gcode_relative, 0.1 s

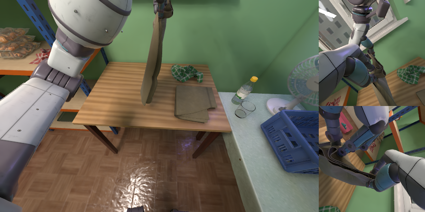R 876 -21 1287, 46 -4 -89, 9 100 0, 0, tips 25 44 155, 30 65 155, 11 61 155. L 741 -6 1280, 37 -3 -93, -92 8 -37, 0, tips 22 -44 154, 31 -64 155, 5 -59 153. Base. Head 0 52. Camera 213 -2 1384, 62 0 -79, 0 -100 0

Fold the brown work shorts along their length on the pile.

T2 G91 G1 X0.0 Y0.0 Z0.0 A0.0 B0.0 C0.0 S0.2
M100 (base) 2.9 -13.6 -1.3
